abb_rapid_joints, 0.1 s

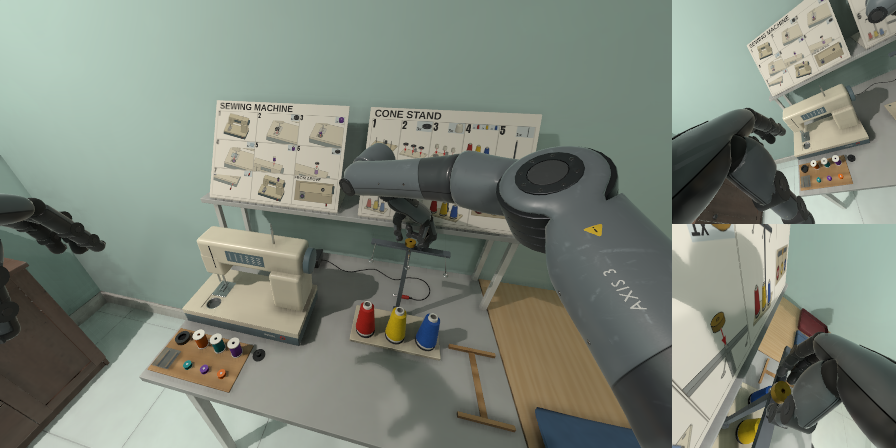R joints 104 34 -112 60 107 -104 151, 661 -225 324, 0 0 -100, -42 -91 1, 37, tips 17 20 123, 26 74 125, 6 73 124, -13 40 67. L joints -9 83 58 127 -87 99 -145, 360 300 518, 5 -4 -100, -100 -7 -5, 96, tips 17 13 122, 29 -106 123, 6 -107 125, -18 -107 121. Torso joints 735. Base. Head -3 34. Camera 140 -4 729, 83 -5 -56, -5 -100 0
T_ROB_R: MoveAbsJ [104.1,33.5,-112.3,59.7,107.2,-103.9,151.2], vmax, fine, tool0;
T_ROB_R: g_MoveTo 36.9;
T_ROB_R: Set_thumb [17.1,20.0,123.3];
T_ROB_R: Set_index [26.0,73.6,124.6];
T_ROB_R: Set_middle [5.6,73.1,124.2];
T_ROB_R: Set_ring [-13.1,40.1,66.7];
T_ROB_L: MoveAbsJ [-9.0,83.2,57.8,127.2,-87.0,99.1,-144.9], vmax, fine, tool0;
T_ROB_L: g_MoveTo 96.0;
T_ROB_L: Set_thumb [16.8,12.7,122.0];
T_ROB_L: Set_index [29.1,-106.0,123.5];
T_ROB_L: Set_middle [5.6,-106.9,124.6];
T_ROB_L: Set_ring [-18.0,-107.0,121.0];
Set_torso [734.9];
Set_base [0.0,0.0,0.0];
Set_head [-3.1,34.0];

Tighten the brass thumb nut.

T_ROB_R: MoveAbsJ [109.0,43.0,-115.6,80.3,96.2,-91.5,138.2], vmax, fine, tool0;
T_ROB_R: g_MoveTo 37.0;
T_ROB_R: Set_thumb [17.2,19.8,123.3];
T_ROB_R: Set_index [26.4,73.8,124.5];
T_ROB_R: Set_middle [5.6,72.7,124.2];
T_ROB_R: Set_ring [-13.1,40.1,66.8];
T_ROB_L: MoveAbsJ [-9.0,83.3,57.8,127.1,-87.0,99.1,-144.9], vmax, fine, tool0;
